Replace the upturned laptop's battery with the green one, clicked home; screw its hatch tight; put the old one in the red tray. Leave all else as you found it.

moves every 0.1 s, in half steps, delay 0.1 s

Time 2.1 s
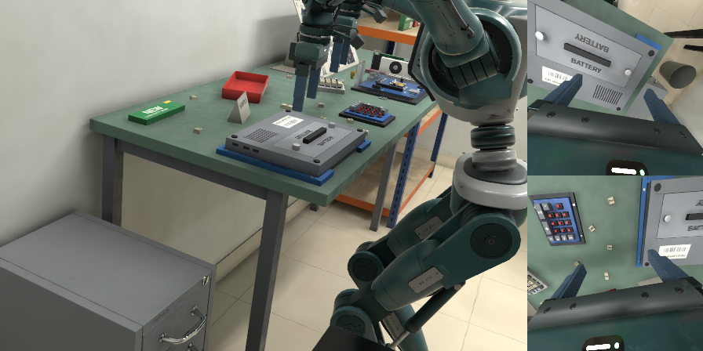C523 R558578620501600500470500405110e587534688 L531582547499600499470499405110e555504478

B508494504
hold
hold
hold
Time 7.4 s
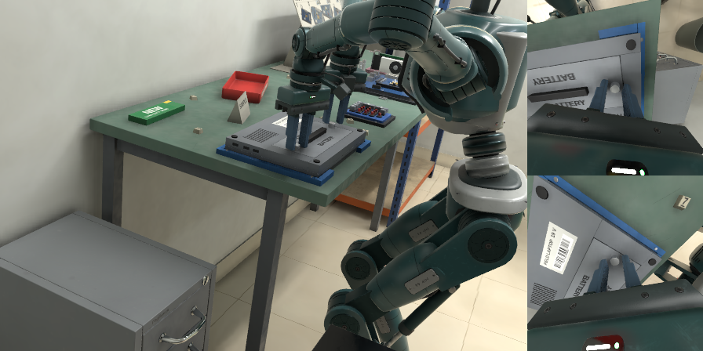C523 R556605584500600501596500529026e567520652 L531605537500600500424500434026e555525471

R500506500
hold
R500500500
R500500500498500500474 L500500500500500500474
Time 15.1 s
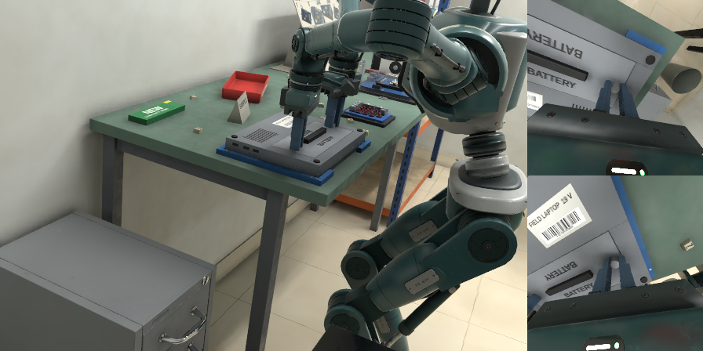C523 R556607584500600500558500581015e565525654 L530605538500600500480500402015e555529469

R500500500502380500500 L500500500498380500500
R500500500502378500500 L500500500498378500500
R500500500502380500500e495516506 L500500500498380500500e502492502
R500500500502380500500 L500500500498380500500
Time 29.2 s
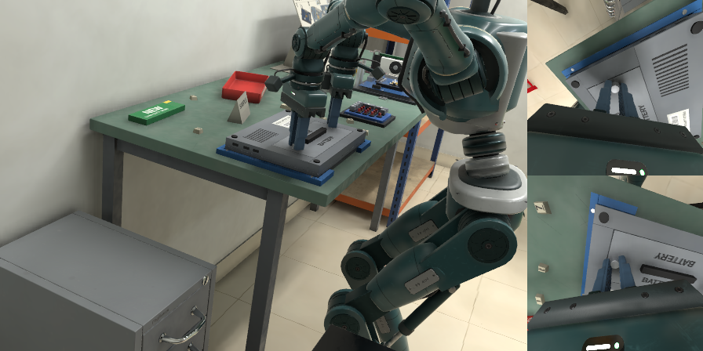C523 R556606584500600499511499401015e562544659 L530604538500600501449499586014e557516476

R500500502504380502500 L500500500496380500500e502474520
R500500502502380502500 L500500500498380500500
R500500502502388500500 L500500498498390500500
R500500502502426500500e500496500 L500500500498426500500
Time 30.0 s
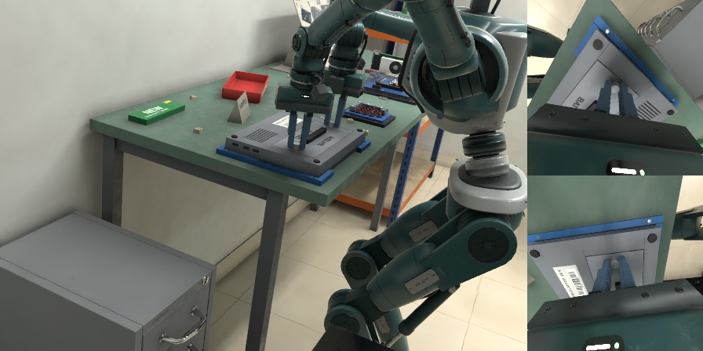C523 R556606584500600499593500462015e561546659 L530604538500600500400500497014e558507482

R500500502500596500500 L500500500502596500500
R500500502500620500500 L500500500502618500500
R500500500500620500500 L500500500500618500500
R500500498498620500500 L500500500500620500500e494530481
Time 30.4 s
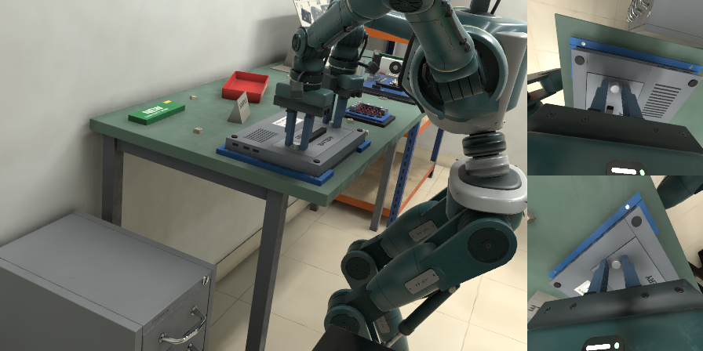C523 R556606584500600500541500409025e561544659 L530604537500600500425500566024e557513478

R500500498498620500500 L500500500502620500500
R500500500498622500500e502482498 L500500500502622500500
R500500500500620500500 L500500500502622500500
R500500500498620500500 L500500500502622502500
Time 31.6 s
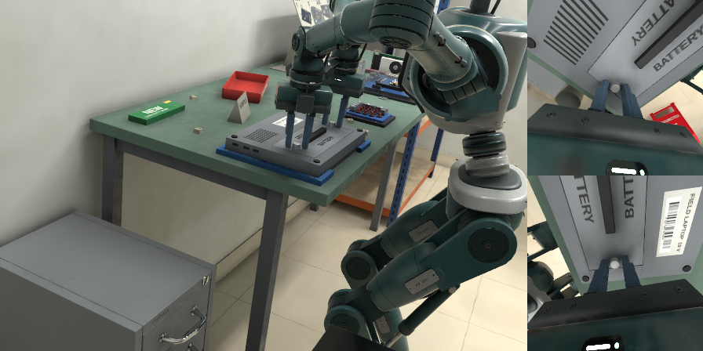C523 R556606584500600501411499546025e562536657 L530604537500600500600500494024e555524471

R502500500498620500500e505478494 L500500500502620500500
R502500500498620500500 L500500500502618500500
R500498500498620500500 L500500500502620500500
R500500500500620500500 L500500500500622502500e496514498
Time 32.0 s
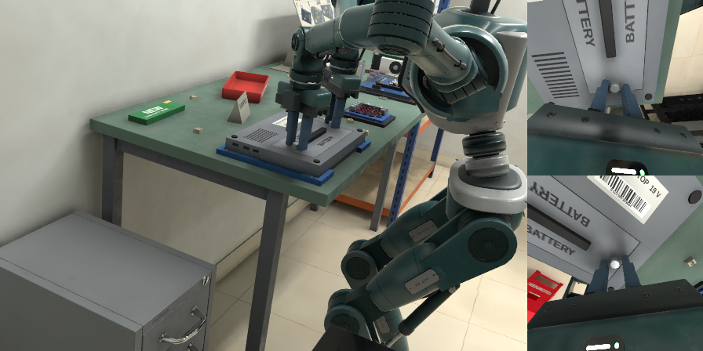C523 R556606584500600500477500597025e563532656 L530604537501600500561500421024e555527470

R500500500500622500500 L500500500500622502500
R500500500498620500500e509470491 L500502500502620500500
R500500500498618500500 L500500500502618500500
R500500500498620500500 L500500500500620500500
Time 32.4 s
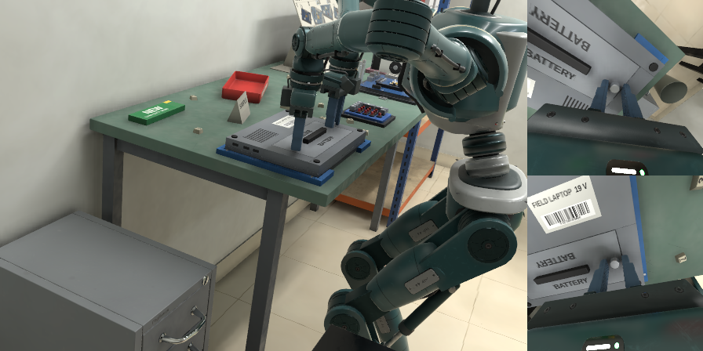C523 R556606584500600500559500581025e565527655 L530604537500600500479500402024e555529469

R500500498498612500500 L500500500500612500500
R500500500500572498500 L500500500500572500500
R500500500500528498500 L500500500500528500500
hold
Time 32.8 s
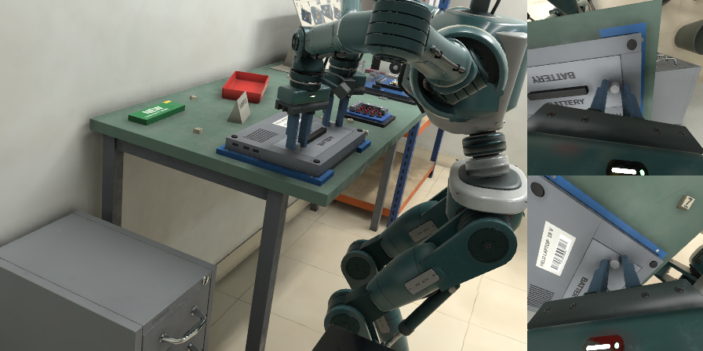C523 R556606584500600500596500529025e566522653 L530604537500600500425500434024e555530469

hold
R500500500500452500484 L500500500500452500485e500504496
R500500500500404500500 L500500500500404500500
R500500500502380500500 L500500500500380500500
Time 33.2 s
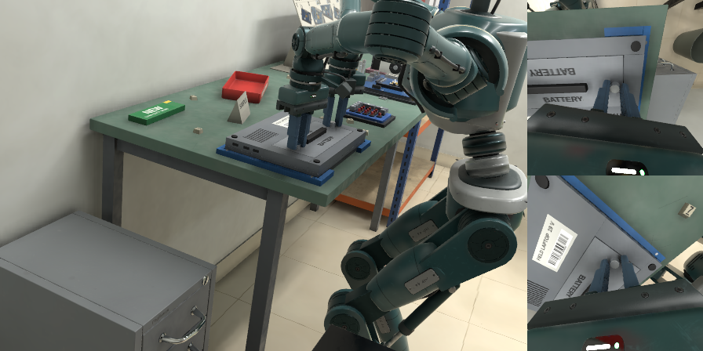C523 R556606584500600500581500558016e565525654 L530604537500600500449500414015e555530469

R500500500502380502500 L500500500498380500500
R500498500502378500500 L500500500498378500500e502492500
R500498502500380500500 L500498500498380500500
R500498502500380500500 L500498500500380500490
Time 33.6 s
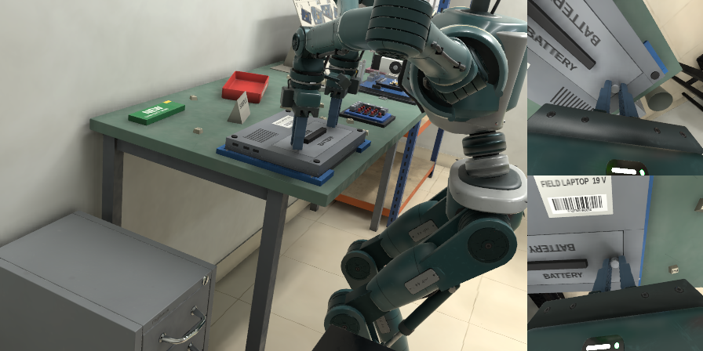C523 R556606584500600501519499598015e564529655 L530604538500600500522500402014e555528470

R500498502502380500500 L500498500498380500500
R500498500502382500500 L500498500498380498500e502490500
R500498500502380500500 L500498498498378498500
R500498500500378500500 L500498498498378500500
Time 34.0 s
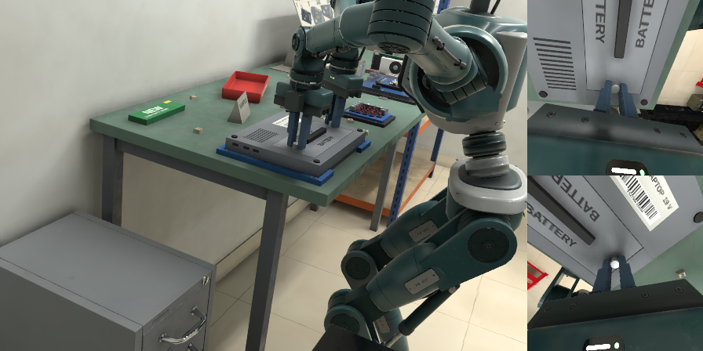C523 R556606584500600500439500579015e563534657 L530604538500600500588500453014e555526470

R500498502500380500500 L500498498498380500500e501488506
R500498502502380500500 L500498498498380500500
R500498502502380500500 L500498498498380498500
R500496500502380500500 L500496498498380498500
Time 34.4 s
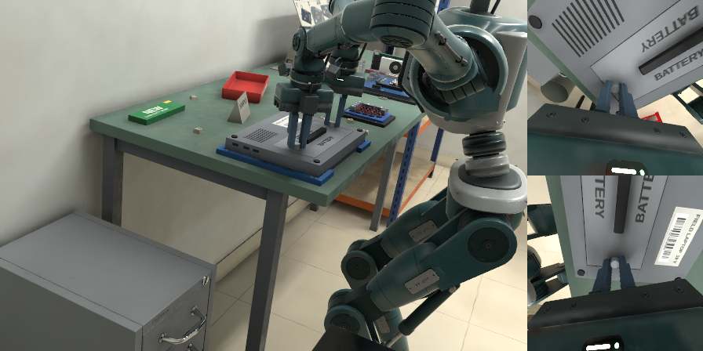C523 R556606584500600500400500505015e562538658 L530604538499600501593500537014e556524471

R500496500502380502500 L500496498498380498500e503484508
R500496502502380502500 L500496498498380498500
R500496502502380500500e500504502 L500496498498380498500
R500496502502378500500 L500496498498378498500
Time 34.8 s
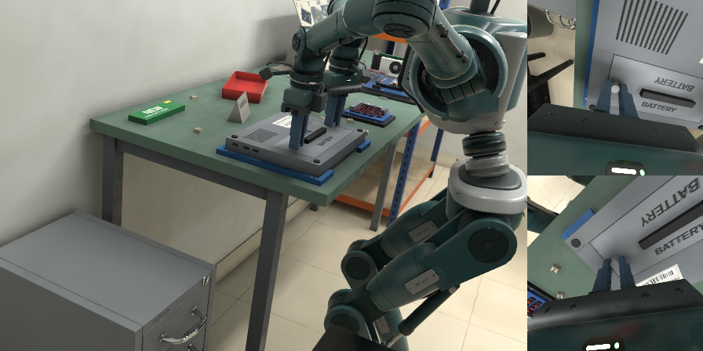C523 R556606584500600500431500428015e562541658 L530604538500600500534500594014e556520473

R500496502502378500500 L500496500498378498500e503480512
R500496500502382500500 L500500500498382500500
R500500500502382500500 L500500500498380500500
R500500500502380500500 L502500500498380500500
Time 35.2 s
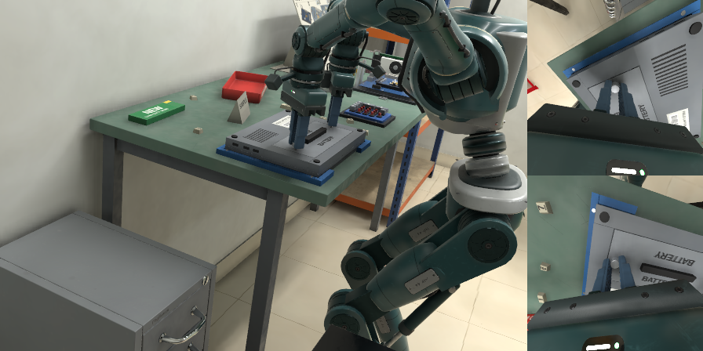C523 R556605584500600500510500401015e562543659 L530603537500600500450500586014e557516475

R500500500500380500500 L500498500498380498500e504476517
R500500500502380500500 L500500500498380498500
R500500500502388500500 L500500500500388500500
R500500502502426500500 L500498500500426500500
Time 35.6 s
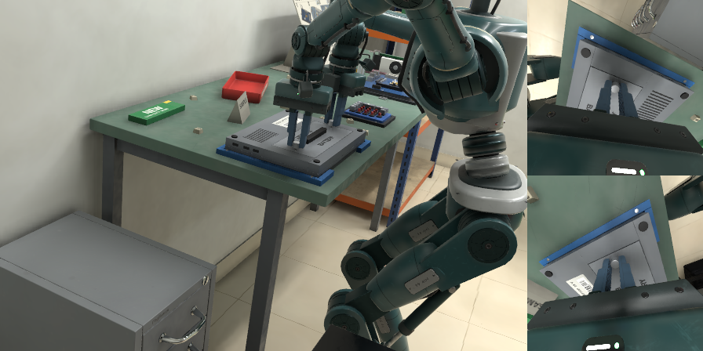C523 R556605584500600500582500443015e561546659 L530603537500600500402500518014e558510479

R500500502500470500500 L500498500500472500500
L500500500
hold
R500500500500502500519 L500500500500500500520
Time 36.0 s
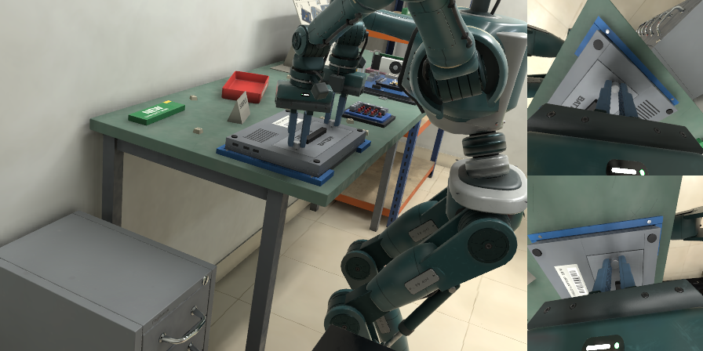C523 R556605584500600500593500463015e561547659 L530603537500600500400500497014e559507482

hold
hold
R500500500
R500496500 L500496500
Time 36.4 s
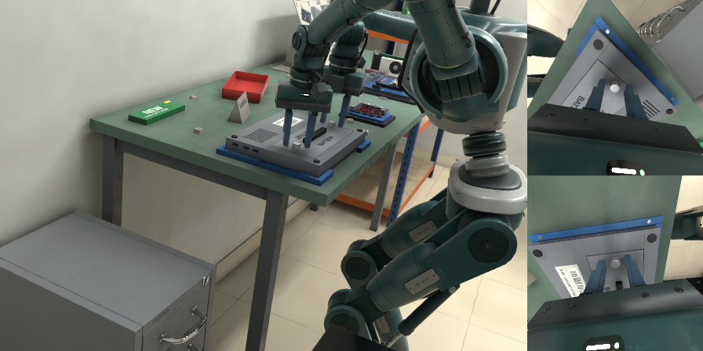C523 R556605584500600500593500462034e561547659 L530603537500600500400500496034e559507482

R500482502 L502476504500502500500
R503466506 L506458515500506500500
R515462530500504500500 L523466547500528500500
R524468557500506500500 L542490579500552500500e463494544
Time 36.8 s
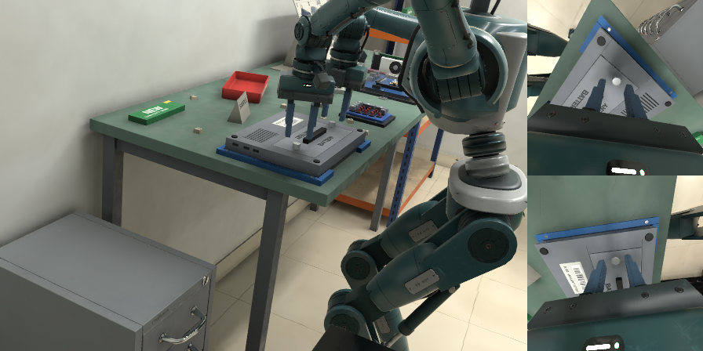C523 R556601585500600500592500462034e562545660 L531598540500600500400500500034e561506481

R532476578500508500500 L548506594500562500500e438516550
R534482580500510500500 L543510585500556500500e433532543
R534484576500510500500 L534518560502540500500e444534536
R531488570500508498500 L522526537502524500500e463524530
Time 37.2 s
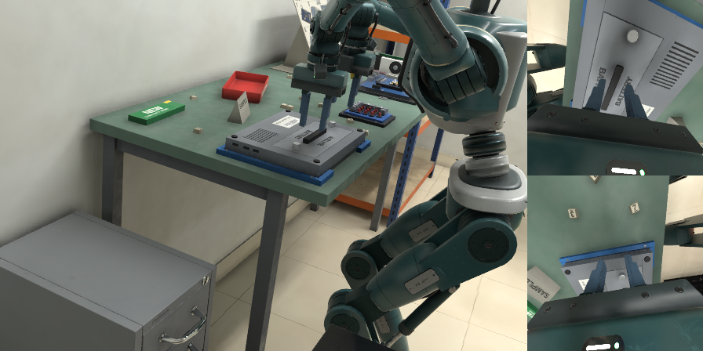C523 R563596600500600499590500456034e568542674 L541599557500600499408500540034e551507491

R524490553502506498500 L510532517e476516521
R516494536502504498500 L503532506500504498500e479522510
R508496519 L500520500e486518500
hold
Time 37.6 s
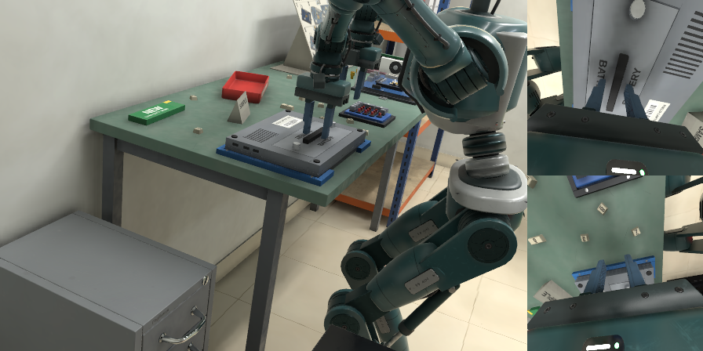C523 R567594610500600500588500453034e576542685 L542605561500600500411500546034e544512496

R500500500500500500500 L500500500
hold
R500500500500500500529 L500500500500500500466
hold
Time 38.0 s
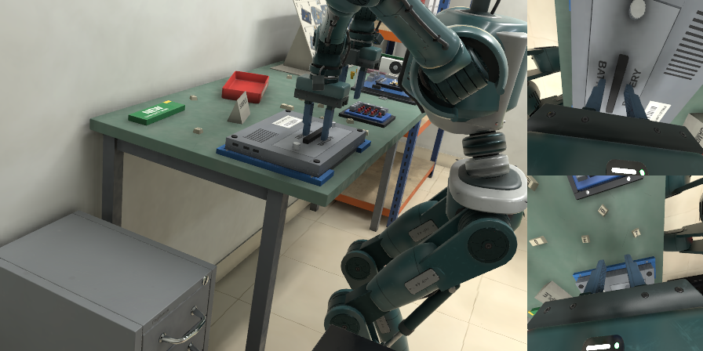C523 R567594611500600500588500452039e577542685 L542605561500600500411500546031e543513495

L500500500
hold
hold
hold
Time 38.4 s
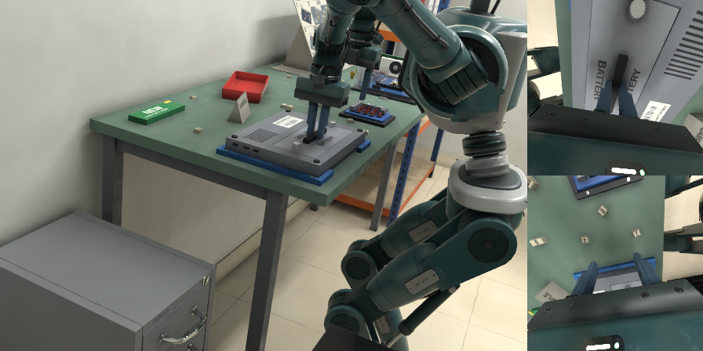C523 R567594611500600500588500453063e577542685 L542605561500600500411500546013e543513495

hold
L500492500
L500486500
L500478500
L496474500
L488458499
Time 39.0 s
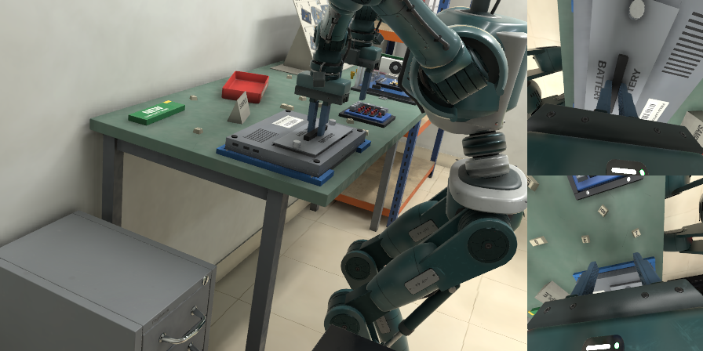C523 R567594611500600500588500453063e577542685 L542603561500600500411500546013e545512495

R498500496 L474448497
R490502479 L447458492e508506479
R478506457e470492459 L423482488e496518485
R465508432 L409496486e489520495
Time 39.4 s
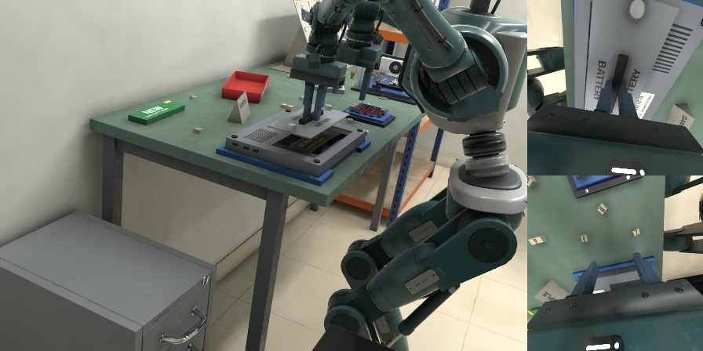C523 R567594609500600500588500453063e575541684 L537593560500600500411500546013e547511491

R457508413 L407496486500498502500e488516501
R454508402 L407494486e485514504
R454510402 L409496486e483514510
R453510400 L409496486e482514516
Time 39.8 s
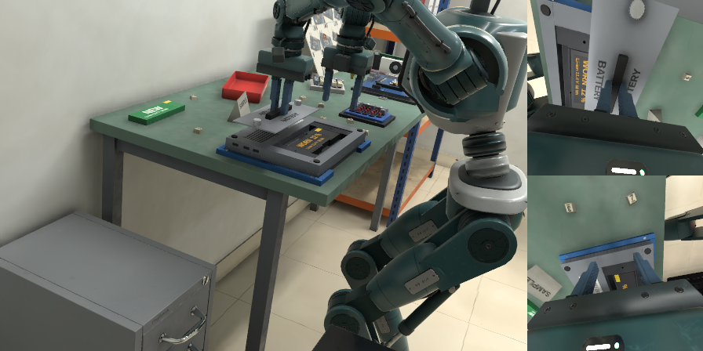C523 R558596593500600500588500453063e565540667 L518592557501600500411500545013e545515491

R453510400 L407496488e480516520
R454510404 L409494486e477516524
R457508411 L413494486e477514526
R465506430 L429496490e481512524
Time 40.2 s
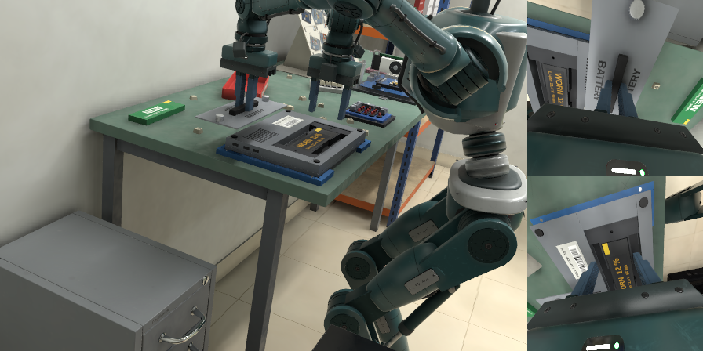C523 R549598572500600501588500452063e559541647 L499591554501600500411501546013e540518495

R477504451 L448498494500500502500e486510519
R488502477 L472498497
R495502491
hold
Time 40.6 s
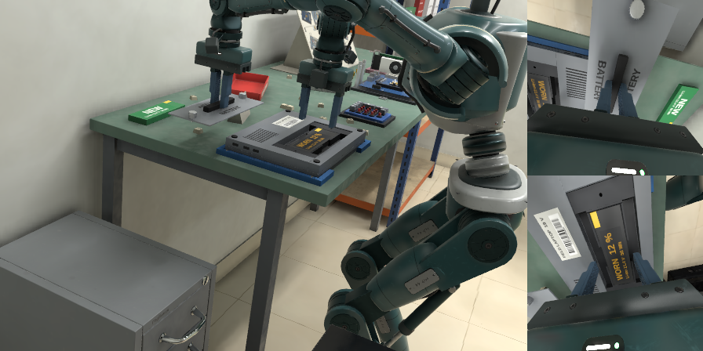C523 R543599561500600500588500453063e558542635 L488591553500600500411500546013e537521499

R500500500
hold
R500502500
R500520498
R502538496500498498500
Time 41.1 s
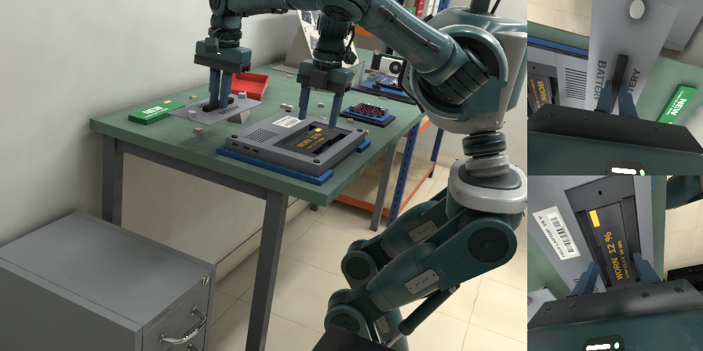C523 R543599561500600500588500453063e558543635 L487591553500600500411500546013e537521499

R502544498
R500540498
R500536500
R500532500
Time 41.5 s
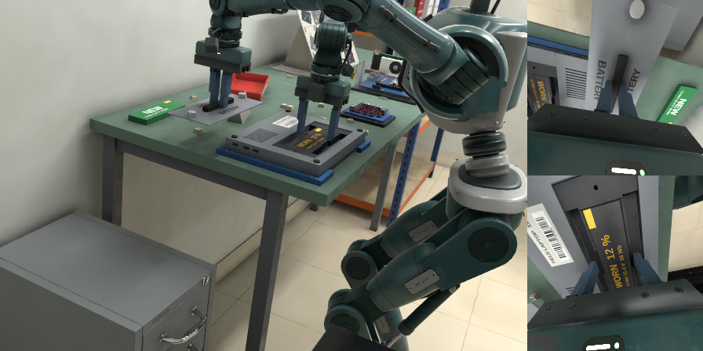C523 R544607561501600500588500453063e558547634 L487591553500600500411500546013e537521499

R500520500
hold
hold
hold
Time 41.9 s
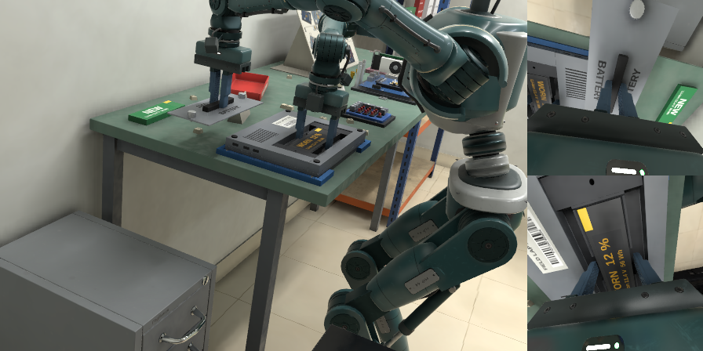C523 R543612561500600500588500453063e557549634 L487591553500600500411500546013e537521499

R500498500500500502460
R500500500500500502460
R500500500500500500460
R500500500500500500490
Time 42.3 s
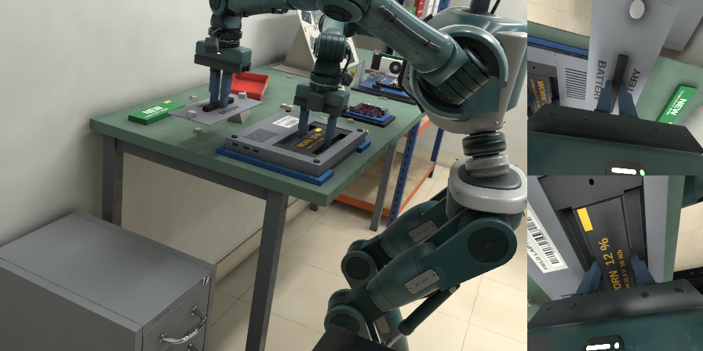C523 R544611561500600500588500453052e557549634 L488591553500600500411500546013e537521499

R500496500500500500490
R500490500500500500490
R500482500
R500474500
R500474500
R500462500
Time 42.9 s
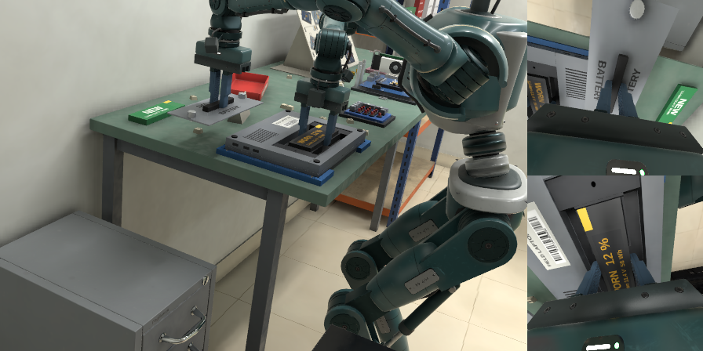C523 R544609561500600500588500453052e558547634 L487591553500600500411500546013e537521499

R504452515500510500500
R510446541500526500500
R516458570498544500500
R520474595500558500500
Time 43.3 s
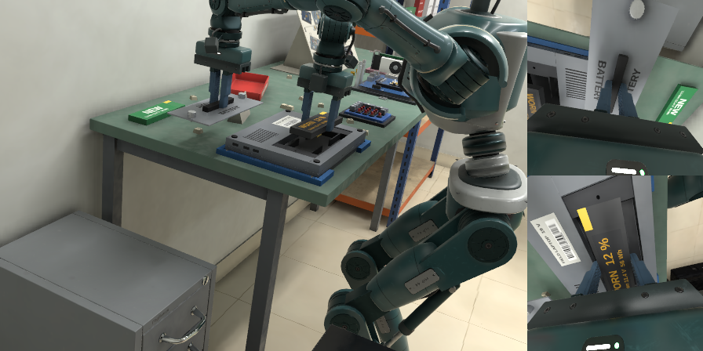C523 R544600564500600500584500446052e558543638 L487591553500600500411500546013e537521499

R519488607500568498500
R510494610500572498500
R496496610500574498500
R478498610500574498500
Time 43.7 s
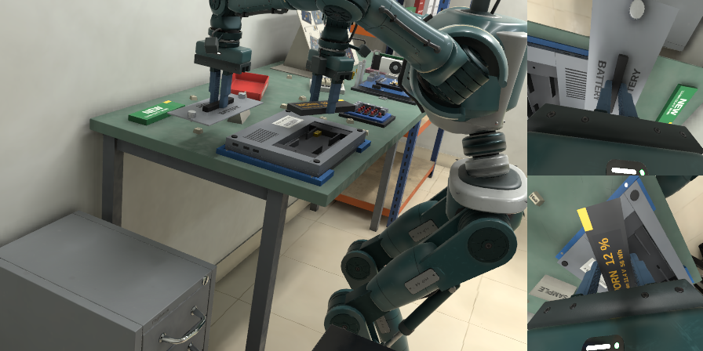C523 R548596585500600500552500415052e562540659 L487591553500600500411500546013e537521499

R462498605500572500500
R451500599500572500500
R443500596500570500500e535494552
R442500592500568500500
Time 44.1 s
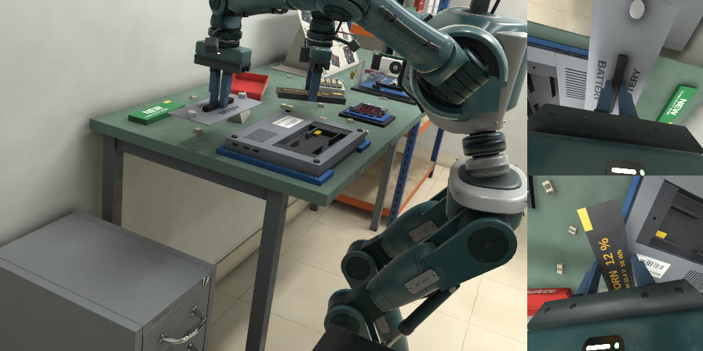C523 R541596607500600499501499400052e570540676 L487591553500600500411500546013e537521498

R439498596500570500500
R441498596500570500500
R441500596500570500500
R441500594502568500500
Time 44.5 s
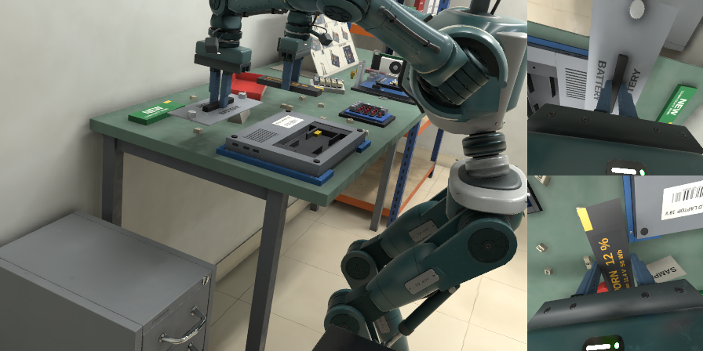C523 R529596626500600499453500412052e576540685 L487591553500600500411500546013e537521498

R442500592502568500500
R441498594500568500500
R442498592500568500500
R442500592500568500500
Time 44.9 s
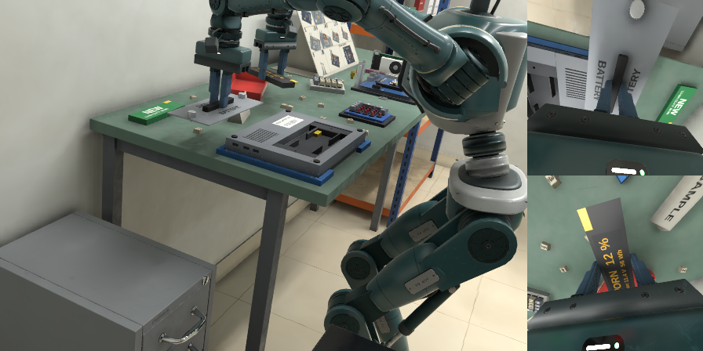C523 R516597646500600500416500445052e579541687 L487591553500600500411500546013e537521498

R442500590502568502500
R444500588502566502500
R454504571500556500500
R469514549500544500500
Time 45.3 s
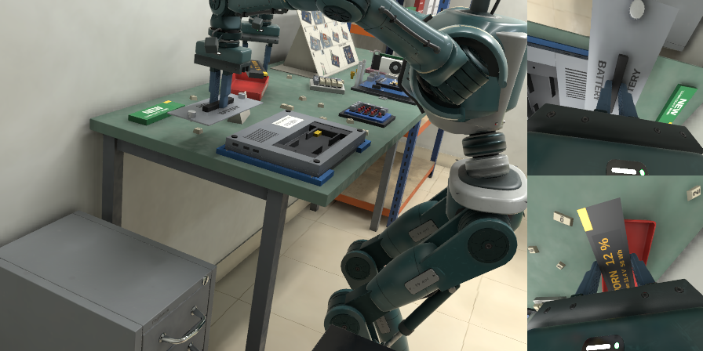C523 R504597665500600500400500491052e576543685 L487591553500600500411500546013e537521499

R483516524502528502500
R493508507502512502500
hold
hold
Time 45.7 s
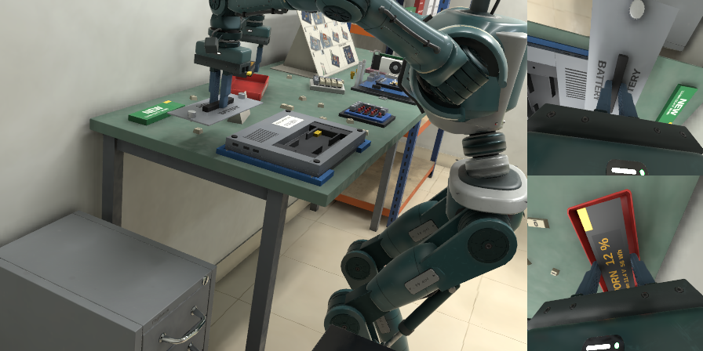C523 R500599672500600500401500514052e574545683 L487591553500600500411500546013e537521499

hold
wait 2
R502496498
hold
R500498498
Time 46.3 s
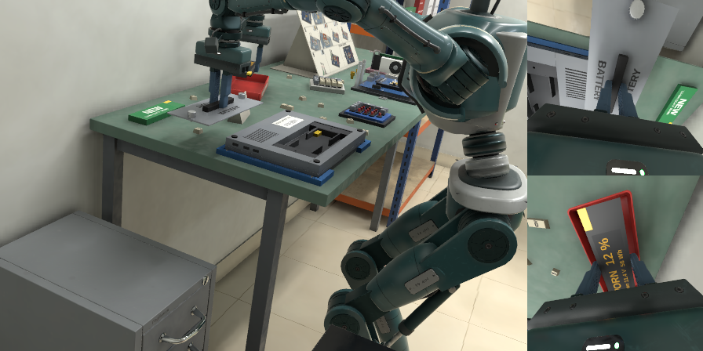C523 R500599672500600500401500514052e574545683 L487591553500600500411500546013e537521499

hold
hold
R505516513
R509534525502498500500
